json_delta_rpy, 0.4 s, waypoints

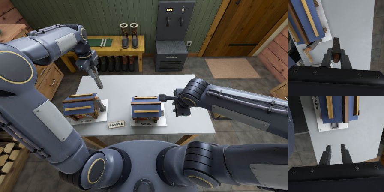R 304 -162 195, 29 0 -96, 96 0 29, 25. L 501 266 232, 0 1 -100, 97 -26 0, 21. Base. Camera 43 -2 693, 55 -1 -83, -2 -100 0

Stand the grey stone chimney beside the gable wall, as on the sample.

{"right": {"position": {"x": 0.9, "y": -100.1, "z": 16.0}, "rotation": {"roll": -0.2, "pitch": 8.9, "yaw": -0.3}, "grip": 0.69}, "left": {"position": {"x": -20.5, "y": -95.8, "z": 34.4}, "rotation": {"roll": -0.2, "pitch": 0.1, "yaw": 2.9}, "grip": 0.00}, "base": {"forward": -0.2, "left": -0.2, "turn_left": 0.0}}
